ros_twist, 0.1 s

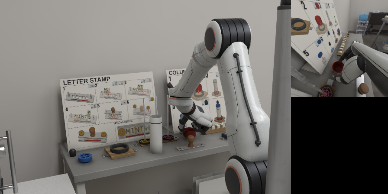R 586 -444 40, 52 -23 -82, -41 -91 -1, 32, tips 21 30 177, 21 103 178, 9 63 94, -14 59 85, -31 58 76. Camera -251 672 515, 69 -69 -23, -71 -70 -2

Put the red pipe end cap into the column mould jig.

twist: {linear: {x: -0.019, y: 0.075, z: 0.188}, angular: {x: -0.01, y: -0.01, z: 0.09}}
gripper: {position: 0.017}
thumb: {thumb_x: 0.000, thumb_y: 0.000, thumb_z: 0.000}
index: {index_x: 0.000, index_y: 0.000, index_z: 0.000}
middle: {middle_x: 0.000, middle_y: 0.000, middle_z: 0.000}
ring: {ring_x: 0.000, ring_y: 0.000, ring_z: 0.000}
little: {little_x: 0.000, little_y: 0.000, little_z: 0.000}
